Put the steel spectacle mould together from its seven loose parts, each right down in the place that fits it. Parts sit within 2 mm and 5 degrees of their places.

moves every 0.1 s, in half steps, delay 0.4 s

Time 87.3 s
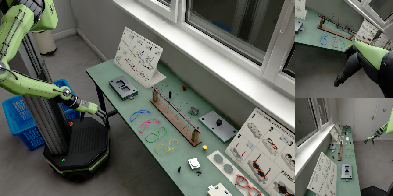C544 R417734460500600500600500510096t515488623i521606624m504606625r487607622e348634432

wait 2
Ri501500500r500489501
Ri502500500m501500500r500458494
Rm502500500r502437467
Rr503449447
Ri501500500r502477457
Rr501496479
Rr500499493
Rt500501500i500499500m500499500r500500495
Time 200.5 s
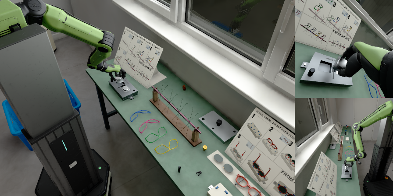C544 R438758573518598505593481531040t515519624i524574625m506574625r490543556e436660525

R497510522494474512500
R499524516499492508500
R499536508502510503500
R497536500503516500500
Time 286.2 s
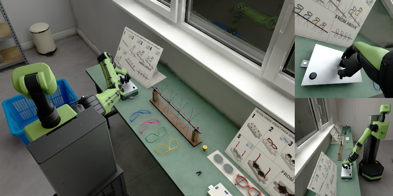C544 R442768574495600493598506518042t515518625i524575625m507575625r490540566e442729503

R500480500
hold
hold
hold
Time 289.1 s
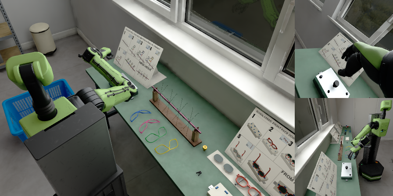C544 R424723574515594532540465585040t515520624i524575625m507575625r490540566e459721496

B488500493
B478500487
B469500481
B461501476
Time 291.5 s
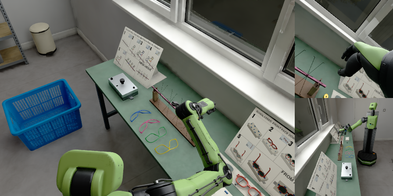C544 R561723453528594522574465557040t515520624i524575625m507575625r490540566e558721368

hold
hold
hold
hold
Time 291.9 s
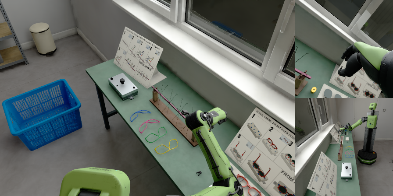C544 R569723440528594521576465555040t515520624i524575625m507575625r490540566e563721356

hold
hold
R500522503501506507500 B500500500
R502546506499514516500
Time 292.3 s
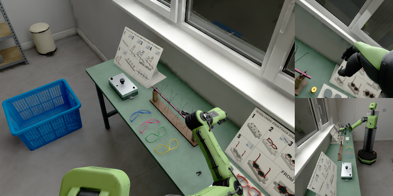C544 R569723440529594520576465555040t515520624i524575625m507575625r490540566e563721356

R501568507499520521500
R499578508498524524500
R494586505497526525500
R491586502497526525500
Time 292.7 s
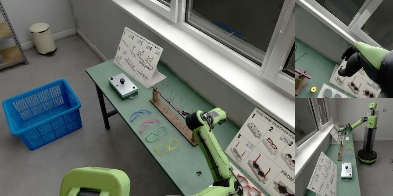C544 R569725440527594520577466554040t515520624i524575625m507575625r490540566e562722356

R489586499497526522500
R486584495496526521500
R486578495496522518500
R486570495497516512500
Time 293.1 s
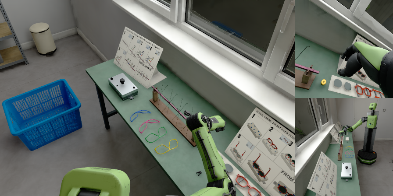C544 R569741442514598515589481540040t515520624i524575625m507575625r490540566e557727357

R492556496498508507500
R495540496498502504500
R496522498
hold
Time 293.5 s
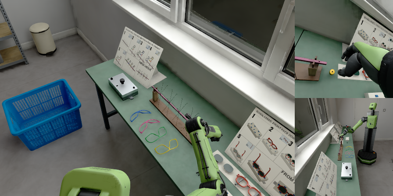C544 R566758441501599511597496524040t515520624i524575625m507575625r490540566e550732358

hold
hold
hold
R501512507500494500500
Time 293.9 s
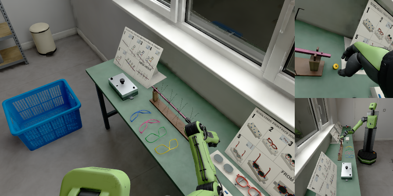C544 R564767440498599510598500521040t515520624i524575625m507575625r490540566e548734357

R499526516500488500500
R498538517500484500500
R497538515500484500500t500504500i500497500m500496500
R498536507500486500500i500496500
R500526503m500496500
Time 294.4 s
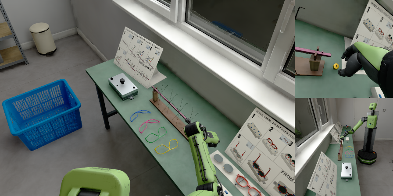C544 R564768441498599510598500522040t515520624i524575625m507575625r490540566e548734357

R500514500502496499500t500503499i500499500m500499500
Rt500509498i500497500m500496499r500500498
R500500500500500500500t500502500i500500501m500499500r500499500
Rt500505499i500497500m500497499r500500498
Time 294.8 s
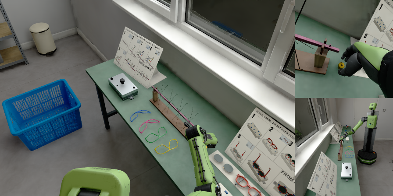C544 R564776444497600509595500533035t515522624i524572625m507572625r490540566e546736356

Rt499500501i500496500m500497501r500500501
Rt500502501i500494500m500496501
Rm500497501
Rt500503500i500495500m500495500
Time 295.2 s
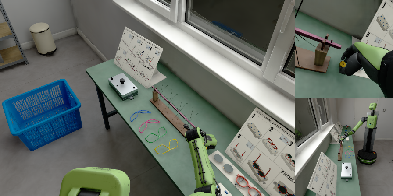C544 R564778444497599510594500534026t516528623i524570625m507569624r490540565e546737356

Rt500505500i500494500m500494500
Rt500501500i500494500
Rt500506498i499498499m500498498
Rt501516495i499495498m499495497r500500497
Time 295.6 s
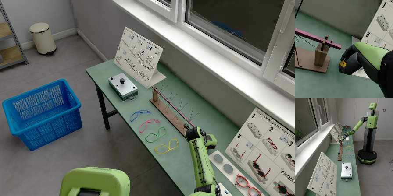C544 R564777444497599510594500534021t515529625i524565626m506565626r490540566e546737356

Rt502525491i498492496m499492495
Ri498490496m499490496r500500497
R499494498i498488496m500489495r500500497
R498466501500506500500
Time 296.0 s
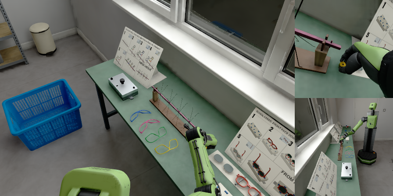C544 R564777444497599510594500534018t515528625i524561626m507562626r490540566e546737356

R501434502502512499500r500500497
R510406503503514498500r500500497
R525400503507512492500
R556418507515504486500r500501497
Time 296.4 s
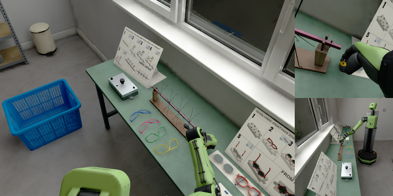C544 R564777444497599510594500534015t515532624i523562625m506562625r490540562e546737356

R580442511521496478500
R589454514523490474500
R585452515525486473500r500501499
R575448515525482473500
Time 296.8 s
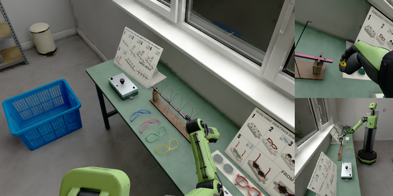C544 R566761444500599513597497526015t515532624i524562625m506562625r490540559e549732359

R564444516523480474500
R551440516520476474500
R541438516519474475500
R528438516517472476500
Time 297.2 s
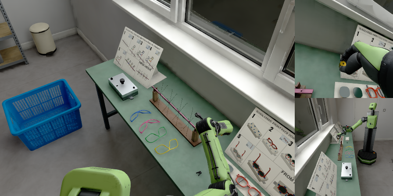C544 R584750448515595528593477529015t515532624i524562625m506562625r490542556e560726354

R518438516516472478500
R506442518512470480500
R496444518510468480500
R485448519508466481500
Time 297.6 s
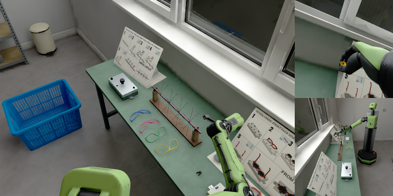C544 R595737452526585545581455538015t515532624i524561625m506562625r490542556e571717347

R476450518506464482500
R468456515503464485500
R461462512502462486500
R453468511499462486500
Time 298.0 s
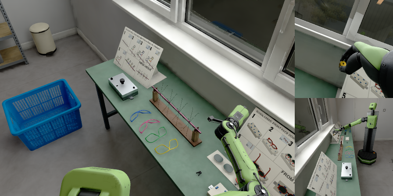C544 R598725456527577558563440549015t515532624i524561625m506562625r490542556e579706342

R447474511497462487500
R443480509494462489500
R441486506493462491500
R437490501493462491500
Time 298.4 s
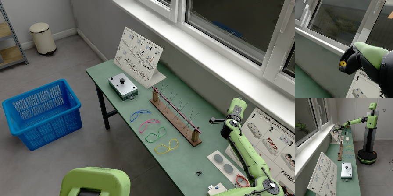C544 R591716460519572567541432561015t515532624i524561625m506562625r490542556e584693340

R435496498491464492500
R431500493487464493500
R430504489484464492500
R431510486484464492500
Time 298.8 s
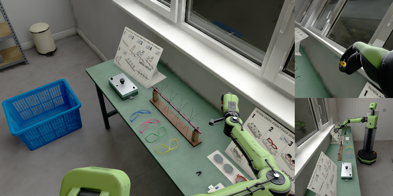C544 R579711462507573568517432571015t515532624i524561625m506562625r490542556e585681340

R432514482484464495500
R438516480482468496500t503522493m499489496r500501500
R446514479484472495500
R454514480485476497500
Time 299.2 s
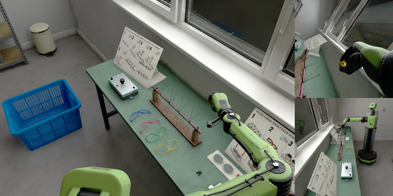C544 R565712461495579561494438578015t515532624i524561625m506562625r490542556e584670343

R465510484489482499500
R481504492494490499500
hold
R499500498
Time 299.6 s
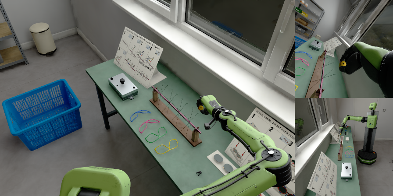C544 R552715456485586549473449581015t515532624i524562625m506562625r490543556e582662346

hold
hold
B505500503
B514500507
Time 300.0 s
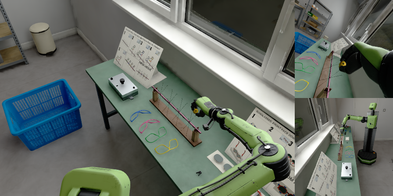C544 R547717454482588543466453581015t515532624i524562625m506562625r490543556e580659348

R500500503 B525500512
B535500516
B544501520
R497500502 B551501525
B558501528
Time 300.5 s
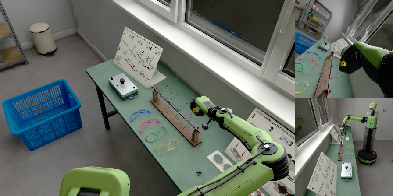C544 R545716456481588544465453581015t515532624i524562625m506562625r490543556e579659351

B565502530
B569502533
R497502502 B571502534
B572502534
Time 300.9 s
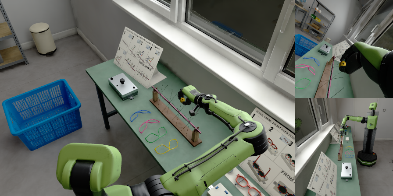C544 R530717477479588542460453579015t515532624i524562625m506562625r490543556e570659374

B572502535
B570502534
B566502532
B560502529
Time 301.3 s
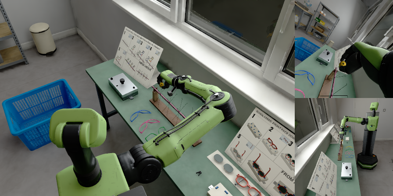C544 R504717509475588540453453575015t515532624i524562625m506562625r490543556e553659409

R500496497500500500500 B554502526
Rt501522492i498487495m500490496 B547501522
R500498497 B538501517
R503498498 B528501512
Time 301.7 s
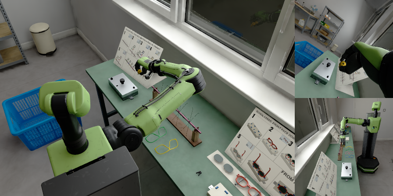C544 R473717539471588537446453570015t515532624i524562625m506562625r490543556e532659445

B518501508
hold
hold
hold
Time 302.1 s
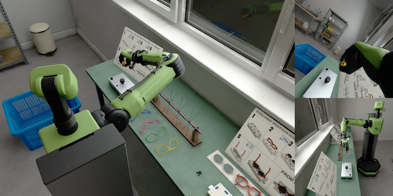C544 R450717558469589535441454566015t515532624i524561625m506562625r490543556e515659468

hold
hold
R503508508492504496500 B500500500
R511514511482508494500
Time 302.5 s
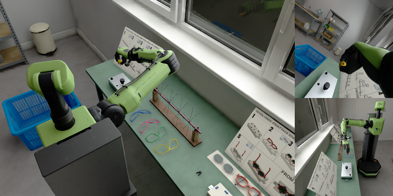C544 R446717562469588535441453566015t514532624i524561625m506562625r490543556e512659473

R509518518474512490500
R502522522471516489500
R490524523470518488500
R479526522473518488500t503522492
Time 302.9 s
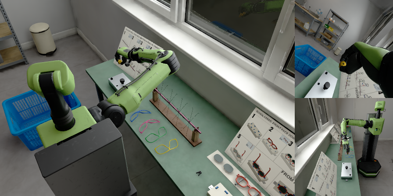C544 R446718562470589533441455567015t514532624i524561625m506562625r490543556e511658473

R468528520475516487500
R458532518476516488500
R451536513477516490500
R452538510481516492500
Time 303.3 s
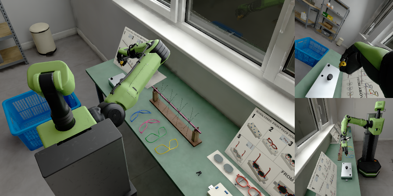C544 R448722565479596518446473580015t514532624i524561625m506562625r490543556e498648480

R461540505488514494500
R474536502495512496500
R487524500497508500500
hold
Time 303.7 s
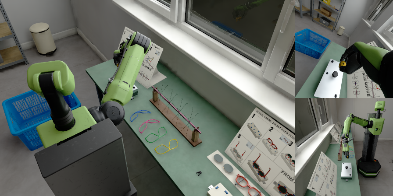C544 R440729568488599502455493589015t515532624i524561625m506562625r490543556e478644488

R500500500500500500500
hold
hold
R500506500e500508500
